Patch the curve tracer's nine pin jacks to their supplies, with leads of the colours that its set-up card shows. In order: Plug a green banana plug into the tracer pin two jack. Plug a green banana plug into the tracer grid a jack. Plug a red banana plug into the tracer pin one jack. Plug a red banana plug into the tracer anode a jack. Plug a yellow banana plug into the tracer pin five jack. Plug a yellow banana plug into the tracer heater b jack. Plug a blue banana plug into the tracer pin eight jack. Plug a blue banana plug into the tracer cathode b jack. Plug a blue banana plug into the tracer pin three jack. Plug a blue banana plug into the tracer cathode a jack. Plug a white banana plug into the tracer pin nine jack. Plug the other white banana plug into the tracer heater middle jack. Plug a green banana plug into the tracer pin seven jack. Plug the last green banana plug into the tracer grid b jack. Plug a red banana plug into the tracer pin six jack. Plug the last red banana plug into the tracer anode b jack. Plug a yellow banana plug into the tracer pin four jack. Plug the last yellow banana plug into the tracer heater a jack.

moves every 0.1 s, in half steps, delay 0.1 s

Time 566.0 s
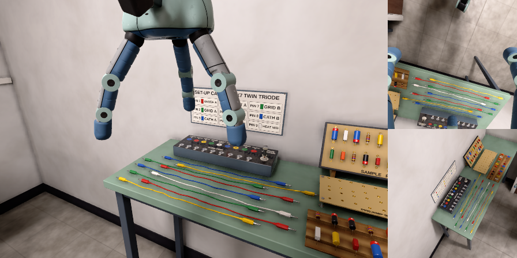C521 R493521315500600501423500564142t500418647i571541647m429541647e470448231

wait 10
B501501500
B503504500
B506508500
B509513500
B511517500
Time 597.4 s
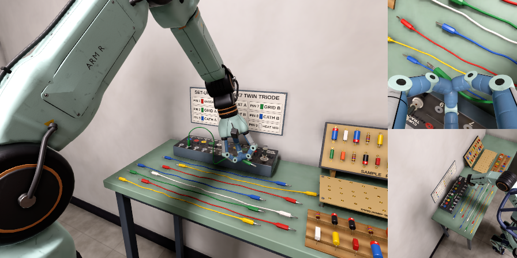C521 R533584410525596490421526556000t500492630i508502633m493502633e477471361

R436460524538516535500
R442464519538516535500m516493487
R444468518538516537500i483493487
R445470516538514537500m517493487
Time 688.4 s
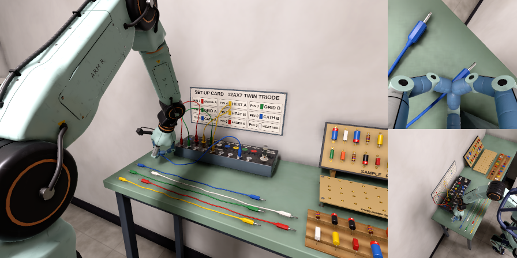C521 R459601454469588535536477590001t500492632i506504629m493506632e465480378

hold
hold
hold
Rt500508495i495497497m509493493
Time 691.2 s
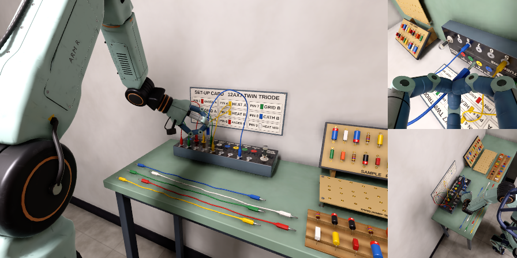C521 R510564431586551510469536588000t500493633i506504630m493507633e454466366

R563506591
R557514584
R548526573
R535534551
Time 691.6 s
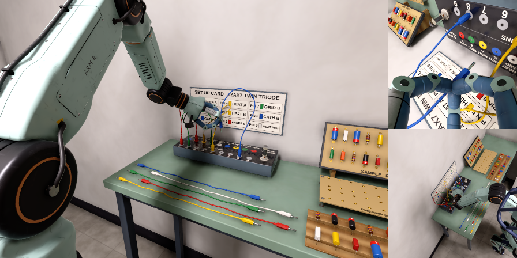C521 R523566450586549509469537588000t500493633i506504630m493507633e459477378

R516538525
R505530508
R502514501t500508495i494496496m509492492
R500506500
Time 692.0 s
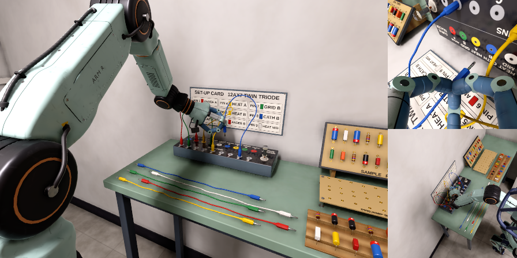C521 R526573455586549510469537588000t500493633i506504630m493507633e461485384

hold
Rt500508494
hold
hold
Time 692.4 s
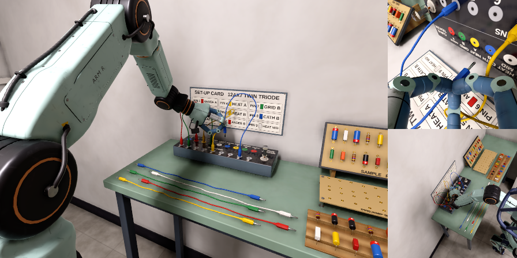C521 R526573455586549510469537588000t500493633i506504630m493507633e461485384

hold
hold
R500502500
R502512501
R505524504501500503500
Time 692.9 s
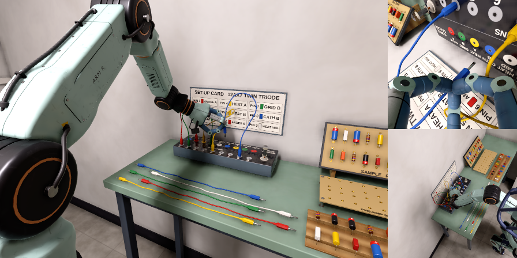C521 R526573455586549510469537588000t500493633i506504630m493507633e461485384

R506530506501500504500
R504530506500500506500
R505528504501500504500
R505524504501500503500
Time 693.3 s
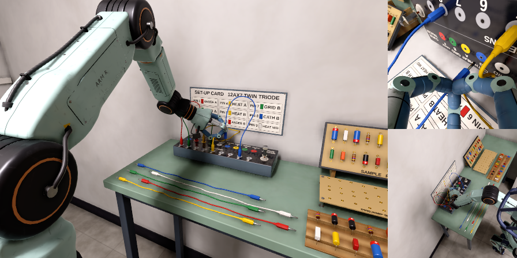C521 R528580457585552510468535588000t500493633i506504631m493507633e463489387

R506518506501500503500
R509512510
R512508509
R511508506
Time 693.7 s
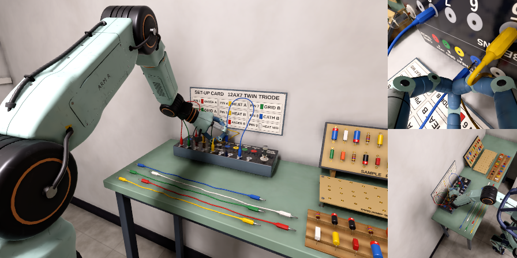C521 R529583458584553510467535588000t500493633i506504631m493507633e464492388

R509508505
R507508505
R503506503
R500504500
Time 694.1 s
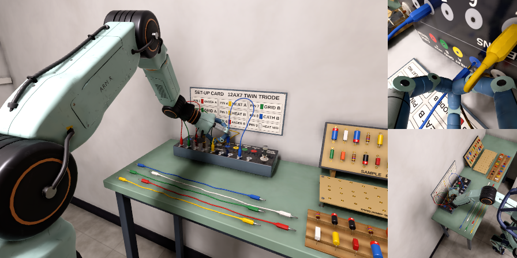C521 R531585459584554510467535588000t500493633i506504630m493507633e465494389

R498504499
R498506499
hold
R501504498t500509494i493495495m510491491
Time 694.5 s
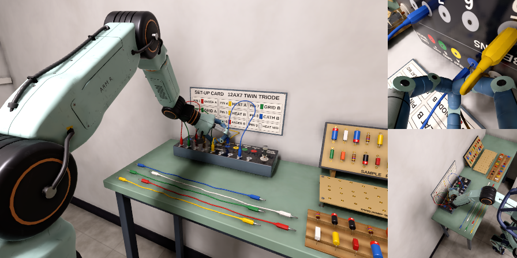C521 R530586459584553510467534588000t500493633i506504630m493507633e465494389

Rt500510493i492495494m512490490
Rt500511492i491494492m513489488
Ri490493492
hold
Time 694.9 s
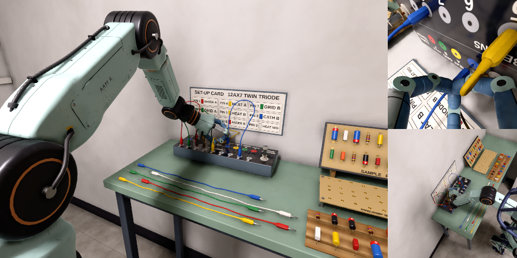C521 R530586459584553510467534588000t500493633i506504631m493507633e465494389

hold
hold
R500502500t500513490i488492490m516488485
R500500500499500504500t500517486i484490484m520485479
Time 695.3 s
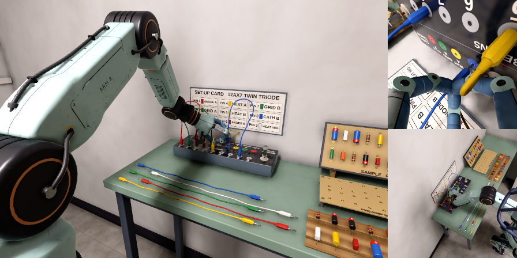C521 R530586459584553510467534588000t500493633i506504631m493507633e465494389

R501500498494498517500i483489483m521485478
R501500498490496533500t500516487i485490486m519486481
R500500500489494541500t500515489i486491488m517487483
R500502500491494543500t500513490i488492489m516488485
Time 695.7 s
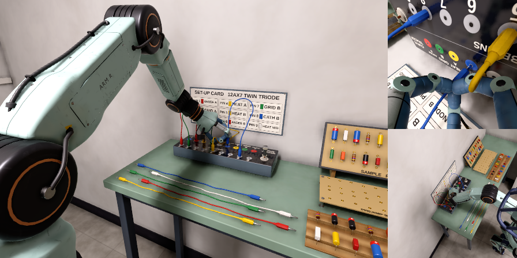C521 R530586459574567509460533586000t500493633i506504631m493507634e466492387

R502502501489494543500t500515488i486491487m518487482
R502504501490494539500t500516487i484490485m520486480
R500508500495496526500i485491486m519486482
R500514500t500514489i487492488m517487484
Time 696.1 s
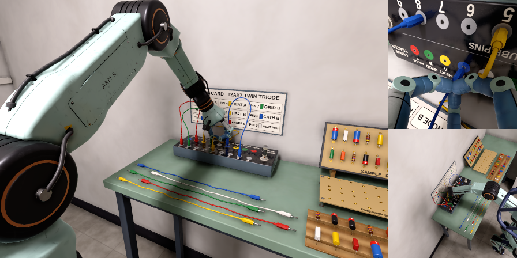C521 R530587459552585506448526581000t500494633i506504631m493507634e471490384

R500518500t500516488i485490486m519486482
R501522498t500517486i484489483m521485479
R501526498t500518485i483489482m521485477
R501528498
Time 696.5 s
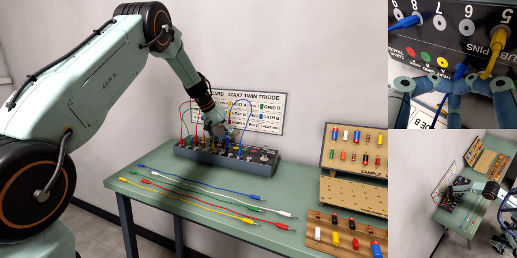C521 R530588459550586506447524581000t500494633i505504631m493507634e472491384

R501522498t500518486m521485478
Ri483489483
hold
hold
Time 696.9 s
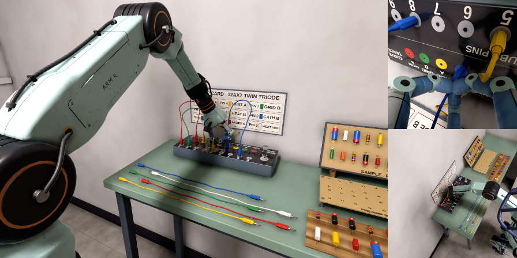C521 R530589459550586507447524581000t500493633i505504631m493507633e472491384

hold
hold
hold
hold
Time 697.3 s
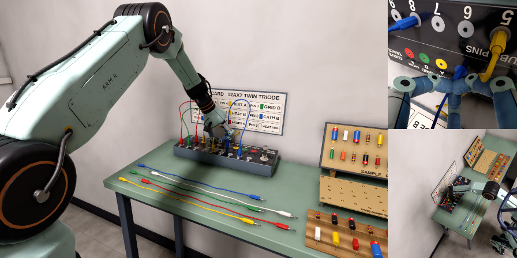C521 R530589459550586507447524581000t500493633i505504631m493507633e472491384

hold
hold
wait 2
R500510500
R500500500t500513489i487491487m517487483
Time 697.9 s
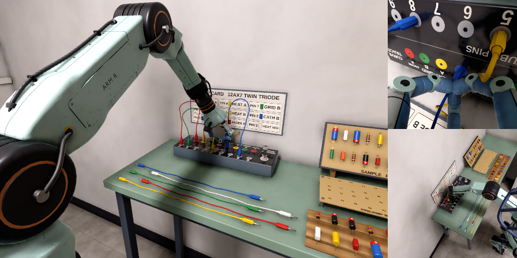C521 R530589459550586507447524581000t500494633i505504631m493507634e472491384

R500496500t500502495i497497495m506493492
R496488499t500492499i506503501m495500498
R486468497t500491500i508504502m493501499
R476450491500498500500t500491501i508505503m492502501
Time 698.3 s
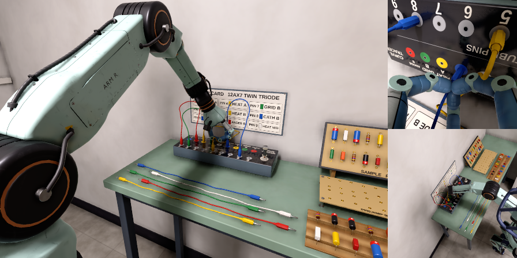C521 R529587459550587506447525581005t500489632i508505630m491506631e472491384

R462438469496496501500t500496501m495502501
R453434443490494503500t500499500m499501501
R456454416486490503500t500501500
R463478395479486505500
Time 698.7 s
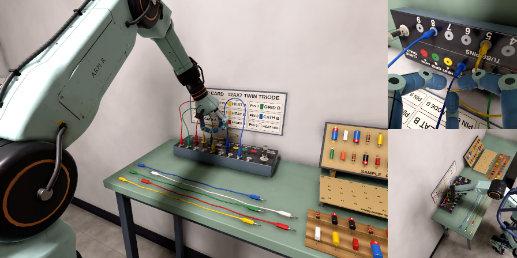C521 R521574450549587504444527578018t500483633i514508633m486508633e467479376

R479496386474484508500
R498504387472482507500
R521510389472480507500
R541516393469480508500
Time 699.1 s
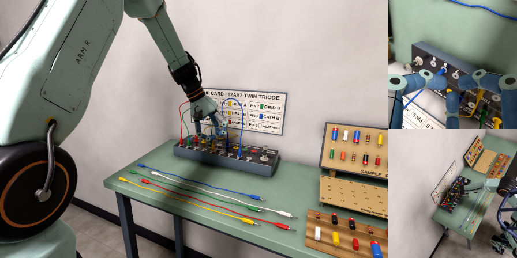C521 R518573425545589495433538564017t500484633i514509633m486508633e465467364

R552528402471482509500
R558542410474482508500
R551564423477486504500
R542580437482490502500
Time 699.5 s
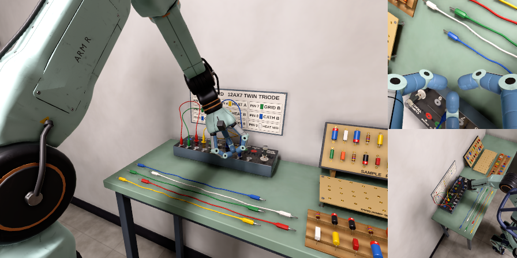C521 R530581404542589483423545545017t500484633i514509633m486508633e470466359

R532584452491494501500
R524576464
R514562478
R505544491500500500500
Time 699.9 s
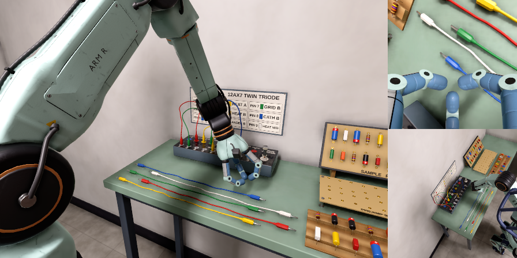C521 R537598394542588479421547539017t500484633i514509633m486508633e478473363

R501522496
R501506498
hold
hold
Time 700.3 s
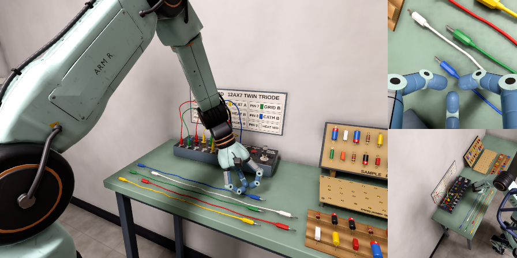C521 R537602394542588479421547539017t500484633i514509633m486508633e481477365

R505506498500496500500
R509514493500492500500
R510524489500492500500
R510528491500494500500
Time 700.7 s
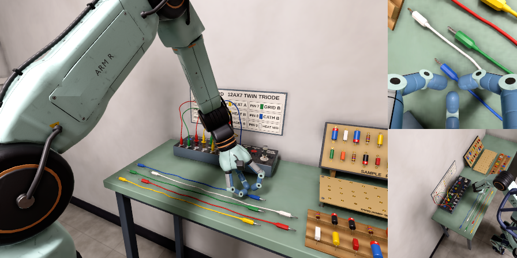C521 R538605393543588481419547536017t500484633i514509633m486508633e482477365

R506522496
R503514499
hold
Ri499500500
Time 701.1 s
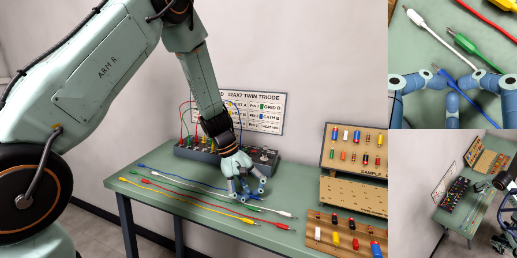C521 R539608392543588482419547535017t500483632i514508632m486508633e484479366

hold
hold
Rt500505500i496498500m505498500
hold
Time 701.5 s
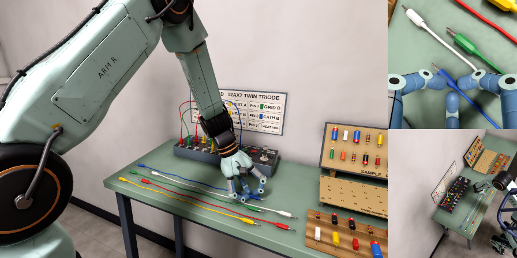C521 R539608392543588481419547535015t500484632i513507632m487507633e484479366

Ri496498500m505497499
Ri496498500m505497499
Ri496498500m504497500
Rt500499500i499500499m501499499
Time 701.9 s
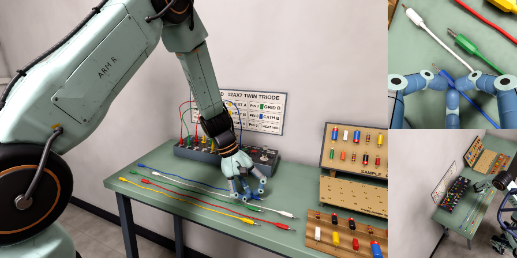C521 R540608392543588481419547535008t500486632i511505634m492505633e484479366

Rt500503498i493497495m506497495
Rt500507497i488495491m510495491
Rt500510496i485493489m514493489
Rt500507497
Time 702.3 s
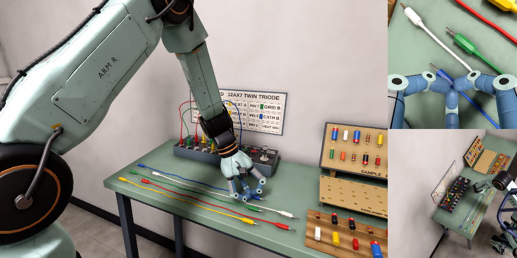C521 R539608392543588481419547535004t500490628i510504632m492503632e484479367

Rt500504499
Rt500504499i486495490
R502500501
R502494501
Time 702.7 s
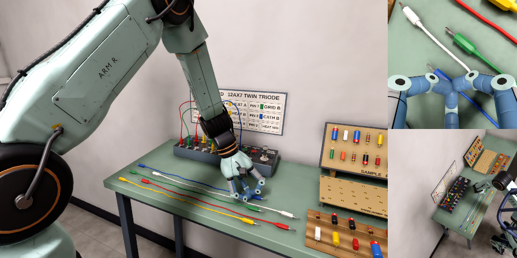C521 R539608392543588481419547535001t500492628i509502632m493503632e484480367

R502486501
R502476501t500505498i486495489m514493489
R500468500
R500466500
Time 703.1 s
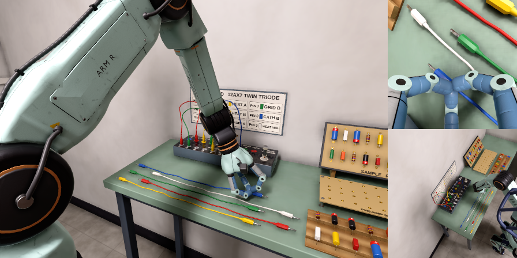C521 R540605392543588481419547535000t500492629i509502632m493503632e483478365

R500472500i485494489m515493488
Rt500505497
Rt500506497
Rm515493488
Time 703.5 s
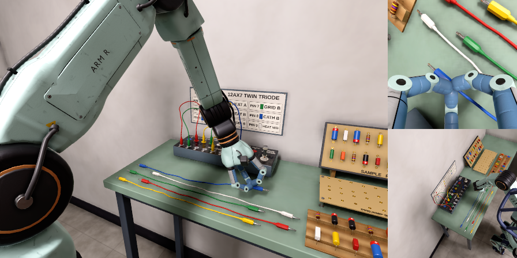C521 R540600392543588482419547535000t500492629i509502633m493502633e481474363

R500500500
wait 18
Rm516493488
hold
R496490505502500501500i484494488
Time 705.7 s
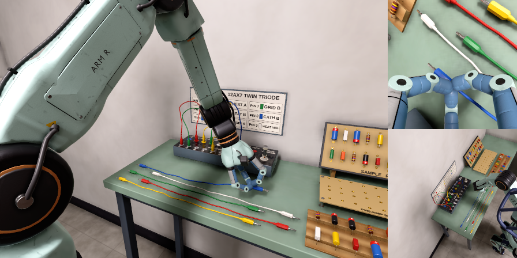C521 R540600392543588482419547535000t500492630i509502633m493502633e481474363

R486472514505502504500t500507496
R475452527510506512500
R466438541521512525500
R463432548531518532500m516492487
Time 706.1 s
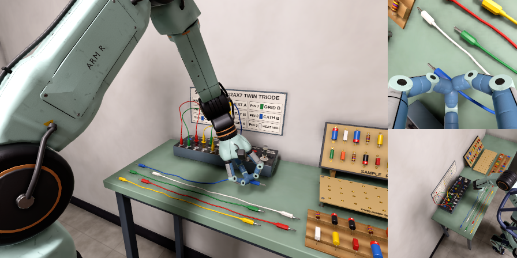C521 R537594395539591484418542538000t500492630i509502634m493502634e478471360

R463440548536520536500
R467450545535520538500t500507495
R472460543535518538500
R472466541537518539500
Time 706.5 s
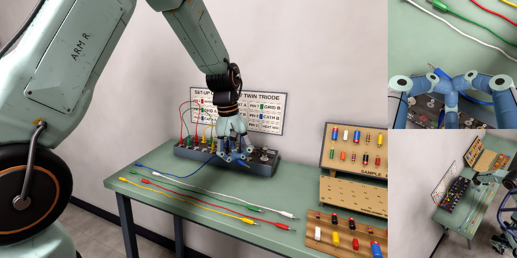C521 R528582405514599503418510556000t500492631i509502634m493502634e475465353

R474470537535520538500
R475472534535520538500
R475476534537520539500
R476478532536520536500
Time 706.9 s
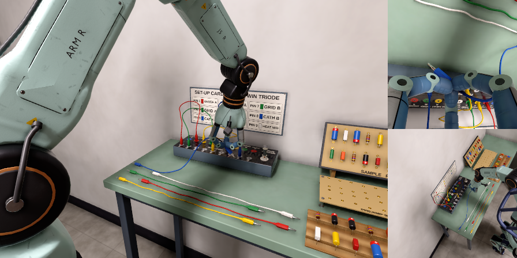C521 R521574414488595529429472565000t500492631i509502634m493502634e477464349

R476480532536520536500
R473482533535520538500
R471482534535520538500
R464484540536520536500
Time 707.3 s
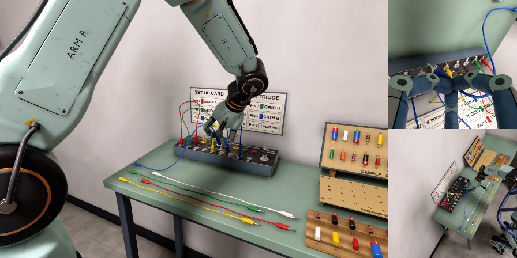C521 R514569423468575557454435561000t500492631i509502634m493502634e481465348

R458486551536518536500
R452488568528514529500
R450490586514508516500
R456500593
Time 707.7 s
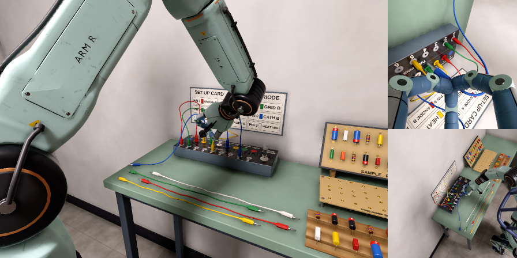C521 R504565437461553576479415548000t500492631i509502634m493502634e482468352

R468520584
R483536560
R494540530
R497532508
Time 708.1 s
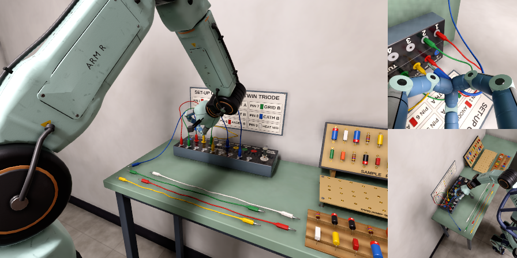C521 R498568452461552576479415548000t500492631i509502634m493502634e482473359

R498518499
hold
hold
hold
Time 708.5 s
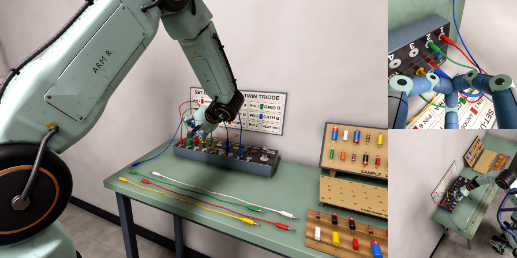C521 R498573453461552576479415548000t500492631i509502634m493502634e483475362

hold
hold
hold
R500502500
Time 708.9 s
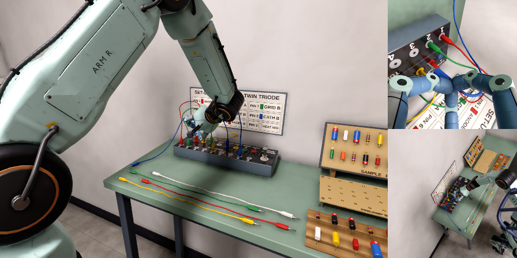C521 R498573453461552576479415548000t500492631i509502634m493502634e483475362

R501512503
R502524505
R502530507
R502532507499502502500
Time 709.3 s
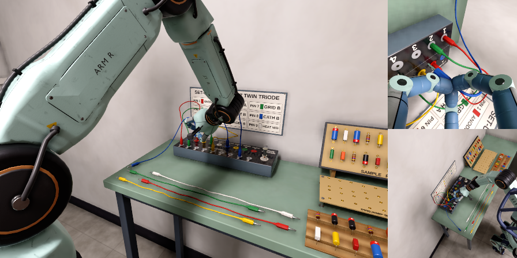C521 R498576453461552576479415548000t500492631i509502634m493502634e485478364

R501528504
R501526504
R501520509
R502514513
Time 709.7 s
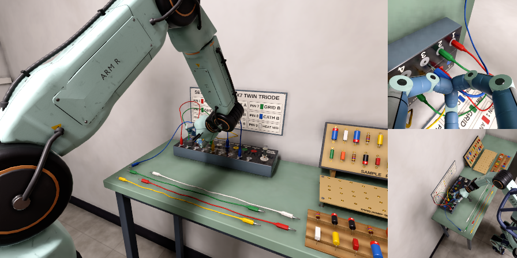C521 R498582454461552576480415548000t500492631i509502634m493502634e487481366

R502508513
R503506510
R503506510
R502506507
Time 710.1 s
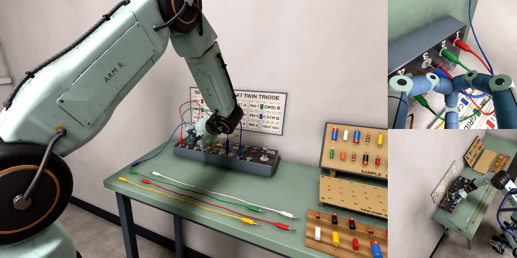C521 R498584457461552576480415548000t500492631i509502634m493502634e487483368

R499506502
R501506498
R501506498
R501506498
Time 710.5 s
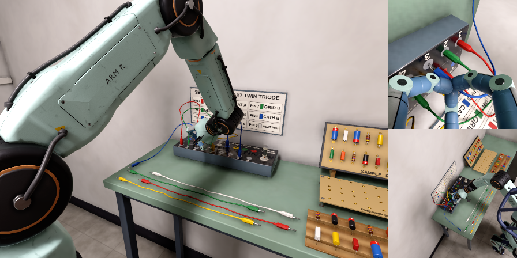C521 R499585458461552576480415548000t500492631i509502634m493502634e488485368

hold
hold
hold
R496500499476498489500t500511492i479491481m521489480
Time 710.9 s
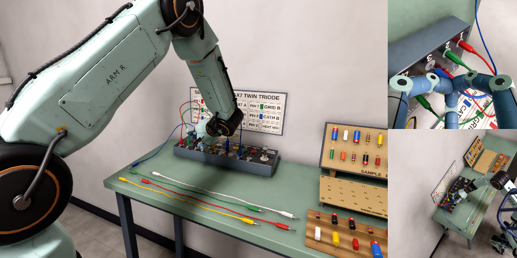C521 R499586457461552576480415548000t500492631i509502634m493502634e488485369

R496500499455496477500t500513490i477490478m523488477
R497496501449496471500
R499496502447496470500i476490478
R501496503447496470500m524488477
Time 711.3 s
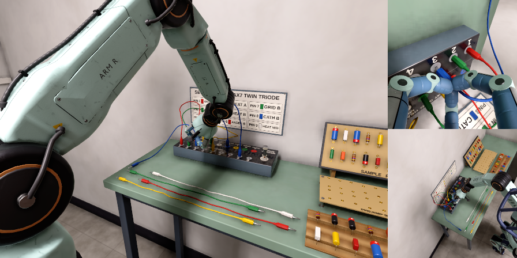C521 R498586457469574559469433567000t500492631i509502634m493503634e482480368

R501500503453498472500t500513489
R502508501468500482500i476490477
R502514501t500514489
R503520499
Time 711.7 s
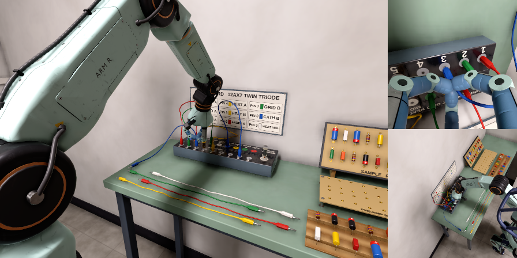C521 R499587457484594531458465584000t500492631i509502634m494502633e475480373

R500524500
R498526499
R500524500
R500526500
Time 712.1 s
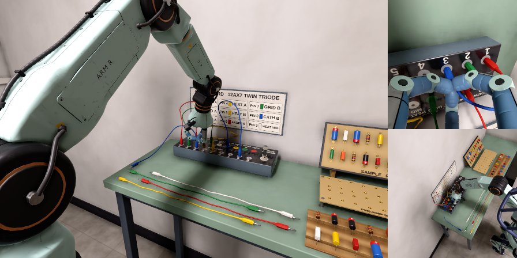C521 R499588457485594531458465584000t500493631i509502634m494503633e476481374

hold
hold
R500512500t500511491i478490481m521488481
R501500498t500504496i488496490m511494490
R501494498t500495500i500503497m497502497
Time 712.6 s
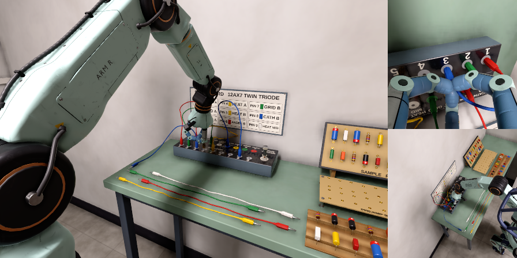C521 R499588457484594531458465584000t500493631i509502633m494503633e476481374

R501488496t500492501i505506499m492506499
R503468491t500492502i506507500m492507500
R505450487i506506500m494505501
R502426482498496499500i502502501m498501501
